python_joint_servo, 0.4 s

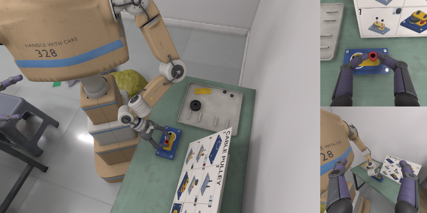R joints 37 47 -12 121 -61 39 159, 301 -117 522, -13 99 -7, 99 13 0, 126, tips 0 -74 146, 0 74 147. L joints 26 24 -73 90 -16 -104 -129, 346 287 73, 35 60 -72, 87 -49 1, 16, tips 0 15 146, 0 -18 146. Torso joints 624. Base. Camera 735 254 993, -54 4 -84, 20 98 -8
right.servo_j([0.641, 0.826, -0.208, 2.117, -1.057, 0.689, 2.777])
right.gripper.move(0.126)
right.move_thumb(0.000, -0.074, 0.146)
right.move_index(0.000, 0.074, 0.147)
left.servo_j([0.462, 0.415, -1.274, 1.576, -0.285, -1.807, -2.248])
left.gripper.move(0.016)
left.move_thumb(0.000, 0.015, 0.146)
left.move_index(0.000, -0.018, 0.146)
torso.move(0.624)
base.move(0.000, 0.000, 0.000)

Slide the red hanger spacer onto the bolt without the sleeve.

left.servo_j([0.470, 0.406, -1.297, 1.534, -0.284, -1.776, -2.228])
left.gripper.move(0.002)
left.move_thumb(0.000, 0.006, 0.143)
left.move_index(0.000, -0.005, 0.142)
